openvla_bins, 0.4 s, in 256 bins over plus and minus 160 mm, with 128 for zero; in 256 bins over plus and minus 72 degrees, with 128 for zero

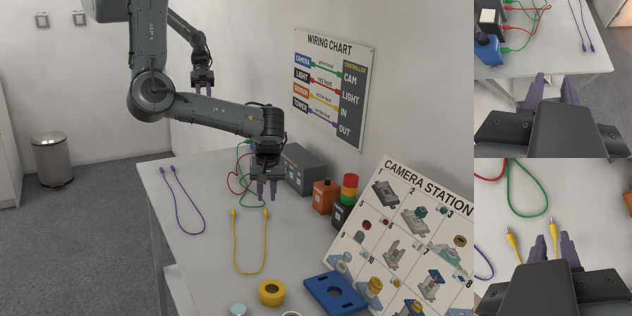R 84 105 1234, 2 80 60, 100 0 -3, 25. L -131 -240 1716, 12 86 -50, -99 7 -12, 30. Base. Camera 685, -1 -91 -42

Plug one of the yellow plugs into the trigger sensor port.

128 155 139 129 128 129 69 128 128 128 128 128 128 81 128 128 128
